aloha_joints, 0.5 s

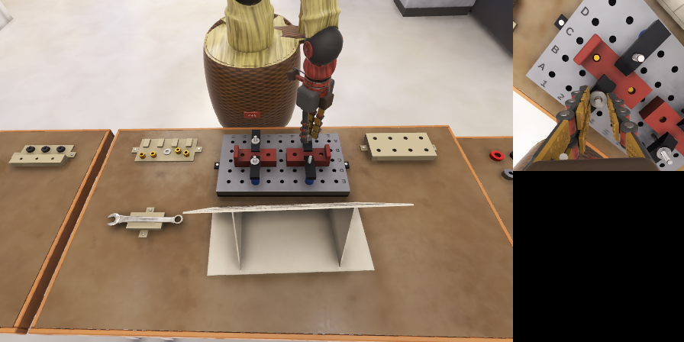R joints -27 1 44 112 0 24 -18, 385 182 108, 0 0 -100, 71 -71 0, 24. Torso joints 322. Base. Camera 958 61 709, -59 -4 -81, -2 100 -4
[-0.470, 0.013, 0.761, 1.949, 0.005, 0.416, -0.321, 0.18, 0.322, 0.000, 0.000, 0.000]

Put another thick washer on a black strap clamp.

[-0.471, 0.034, 0.777, 1.940, 0.006, 0.388, -0.321, 0.15, 0.322, 0.000, 0.000, 0.000]
